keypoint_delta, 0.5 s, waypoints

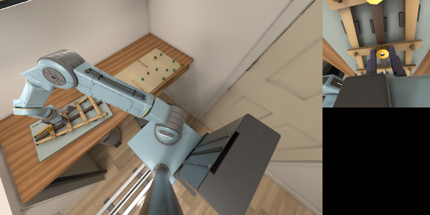R -575 614 207, -1 100 0, -67 0 74, 25. Base. Camera 1547, 0 90 44, 100 0 0

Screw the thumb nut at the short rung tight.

R487500497463500517538500486 B500500500
